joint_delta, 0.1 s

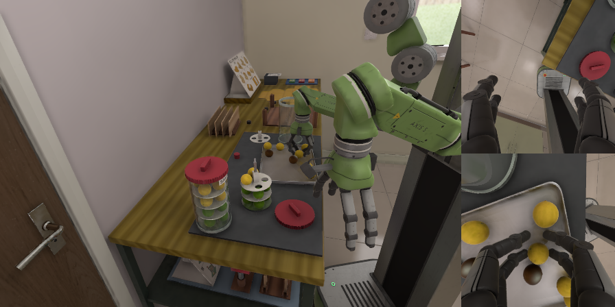R joints 48 -34 34 99 137 124 -57, 249 -383 38, 0 0 -100, -83 56 0, 18, tips 18 -19 145, 18 15 144, -18 24 146, -18 -25 146. L joints 4 -44 95 67 105 165 -169, 402 222 245, 0 0 -100, 0 -100 0, 126, tips 18 74 147, 18 -74 147, -18 -74 147, -18 74 147. Torso joints 838. Base. Camera 646 591 632, -7 -87 -50, -99 13 -8

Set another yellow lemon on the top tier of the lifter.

R499489520510482530483499t500499500i500500499m500491497r500509498 B500500500
